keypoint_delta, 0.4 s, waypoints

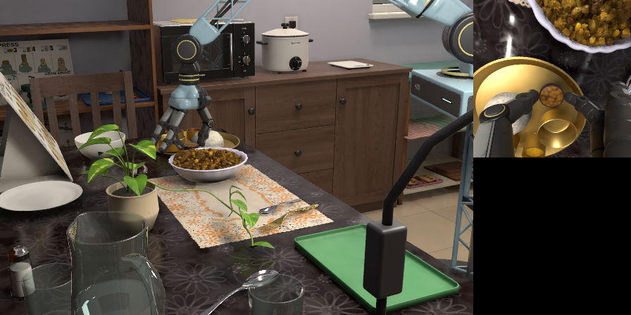R -146 450 1611, -1 100 -2, -81 -2 -58, 46, tips 0 -37 176, 30 111 168, 0 33 178, -30 111 168. Base. Camera 500, 0 30 95, 100 1 0

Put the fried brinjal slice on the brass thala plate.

R500520500488500491513500508t500502500i500506495m500496499r500500500 B500500500
